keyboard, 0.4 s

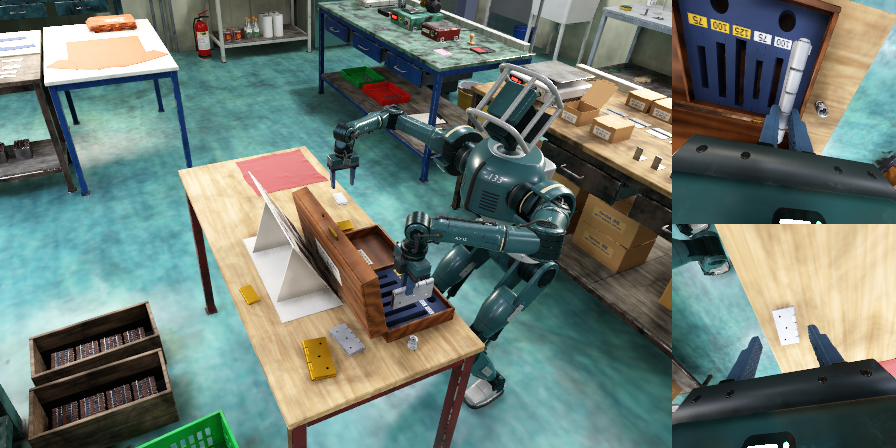R 47 983 1628, 1 100 0, -94 1 -35, 65. L 213 929 999, -2 100 2, 42 3 -91, 14. Base. Camera 1066, 1 58 81, 100 -2 0

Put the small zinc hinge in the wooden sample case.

R> w1 L> d4 f28 s9 k1 l1 x14
